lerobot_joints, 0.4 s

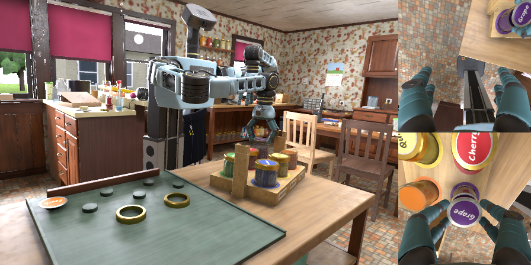R joints 78 27 -78 98 -100 97 61, 459 -63 133, 0 0 -100, -99 -15 0, 52, tips 19 -34 131, 19 34 131, -19 35 131, -19 -34 131. L joints 104 43 -81 129 -70 98 -1, 320 103 259, 0 0 -100, 0 -100 0, 112, tips 19 66 131, 19 -66 131, -19 -66 131, -19 66 131. Torso joints 740. Base. Camera 835 -1031 340, -56 81 -19, 81 58 5
{"right_j1.pos": 78.0, "right_j2.pos": 27.0, "right_j3.pos": -78.5, "right_j4.pos": 97.9, "right_j5.pos": -99.8, "right_j6.pos": 97.2, "right_j7.pos": 60.8, "right_grip.pos": 46, "right_thumb_x.pos": 18.6, "right_thumb_y.pos": -33.9, "right_thumb_z.pos": 131.3, "right_index_x.pos": 18.6, "right_index_y.pos": 34.2, "right_index_z.pos": 131.2, "right_middle_x.pos": -18.6, "right_middle_y.pos": 34.6, "right_middle_z.pos": 131.3, "right_ring_x.pos": -18.6, "right_ring_y.pos": -34.4, "right_ring_z.pos": 131.4, "left_j1.pos": 104.4, "left_j2.pos": 42.7, "left_j3.pos": -80.5, "left_j4.pos": 129.0, "left_j5.pos": -69.6, "left_j6.pos": 98.0, "left_j7.pos": -1.4, "left_grip.pos": 100, "left_thumb_x.pos": 18.6, "left_thumb_y.pos": 66.1, "left_thumb_z.pos": 131.0, "left_index_x.pos": 18.6, "left_index_y.pos": -66.1, "left_index_z.pos": 131.1, "left_middle_x.pos": -18.6, "left_middle_y.pos": -66.1, "left_middle_z.pos": 131.0, "left_ring_x.pos": -18.6, "left_ring_y.pos": 66.1, "left_ring_z.pos": 131.0, "t1.pos": 740.4, "forward.pos": 0.0, "left.pos": 0.0, "turn_left.pos": 0.0}

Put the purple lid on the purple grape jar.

{"right_j1.pos": 77.2, "right_j2.pos": 27.4, "right_j3.pos": -79.0, "right_j4.pos": 98.3, "right_j5.pos": -100.7, "right_j6.pos": 96.3, "right_j7.pos": 60.9, "right_grip.pos": 45, "right_thumb_x.pos": 18.5, "right_thumb_y.pos": -34.0, "right_thumb_z.pos": 131.2, "right_index_x.pos": 18.6, "right_index_y.pos": 33.4, "right_index_z.pos": 131.2, "right_middle_x.pos": -18.6, "right_middle_y.pos": 33.7, "right_middle_z.pos": 131.2, "right_ring_x.pos": -18.6, "right_ring_y.pos": -33.5, "right_ring_z.pos": 131.3, "left_j1.pos": 104.4, "left_j2.pos": 42.7, "left_j3.pos": -80.5, "left_j4.pos": 129.0, "left_j5.pos": -69.6, "left_j6.pos": 98.0, "left_j7.pos": -1.4, "left_grip.pos": 100, "left_thumb_x.pos": 18.6, "left_thumb_y.pos": 66.1, "left_thumb_z.pos": 131.0, "left_index_x.pos": 18.6, "left_index_y.pos": -66.1, "left_index_z.pos": 131.1, "left_middle_x.pos": -18.6, "left_middle_y.pos": -66.1, "left_middle_z.pos": 131.0, "left_ring_x.pos": -18.6, "left_ring_y.pos": 66.1, "left_ring_z.pos": 131.0, "t1.pos": 740.4, "forward.pos": 0.0, "left.pos": 0.0, "turn_left.pos": 0.0}
